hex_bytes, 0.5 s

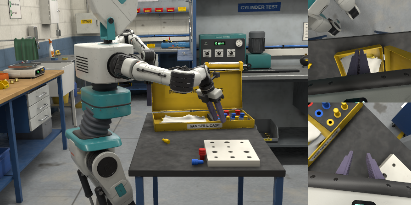R 297 478 1715, 36 90 24, 56 0 -83, 42. L -37 451 1966, 0 100 0, 1 0 100, 3. Base. Camera 576, -1 22 98, 100 3 0

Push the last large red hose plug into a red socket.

3FFAE36397A87F98ADAB1800800800800800800F34800800800
